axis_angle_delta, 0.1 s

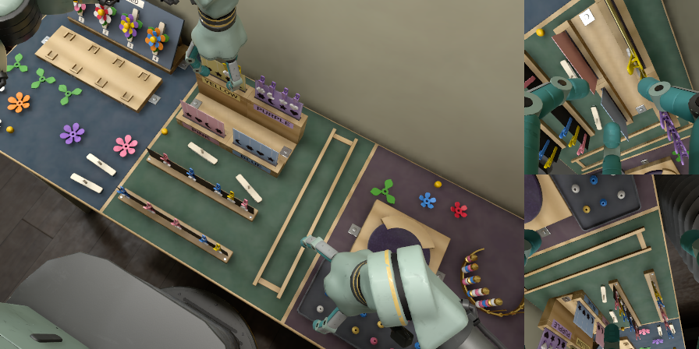R 365 -219 199, 6 17 -98, -62 78 9, 135, tips 0 -76 146, 65 37 147, -65 38 146. L 609 153 202, 1 1 -100, 100 1 1, 51, tips 0 36 147, 28 -15 147, -28 -16 146. Base. Camera 224 -139 897, 32 16 -93, 51 -86 3

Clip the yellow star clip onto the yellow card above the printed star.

right position: 0.0 0.0 0.0; gripper: 13.5; thumb: 0.0 0.0 0.0; index: 0.0 0.0 0.0; middle: 0.0 0.0 0.0
left position: -6.3 -3.2 -1.4; rotation: -0.42 0.90 -0.07 0.1; gripper: 4.8; thumb: 0.0 -0.4 0.0; index: 0.0 0.0 0.0; middle: 0.0 0.0 0.0
base: 0.0 0.0 0.0
